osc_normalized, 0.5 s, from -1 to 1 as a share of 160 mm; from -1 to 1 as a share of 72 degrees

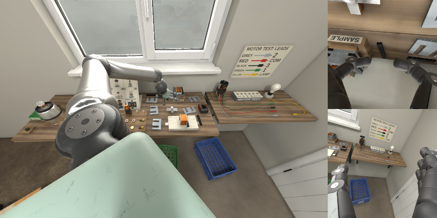R 471 -405 466, 75 65 -13, 65 -66 38, 126, tips 0 -75 145, 23 74 147, 0 74 147, -23 74 147. L 543 574 80, 42 30 -86, -71 69 -11, 37, tips 0 28 129, 23 -102 129, 0 -27 131, -23 -100 131. Base. Head 50 47. Camera 103 61 680, 43 52 -74, 77 -64 0

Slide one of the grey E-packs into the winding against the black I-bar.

[0.000, 0.002, 0.001, 0.000, 0.000, 0.000, -1.00, 0.000, 0.000, 0.000, 0.000, 0.000, 0.000, 0.000, 0.000, 0.000, 0.000, 0.000, 0.000, -0.296, 0.568, -0.215, -0.177, 0.277, -0.018, 0.40, 0.000, 0.000, 0.000, 0.000, 0.000, 0.000, 0.000, 0.000, 0.000, 0.000, 0.000, 0.000, 0.000, 0.000, 0.000, 0.000, 0.000]
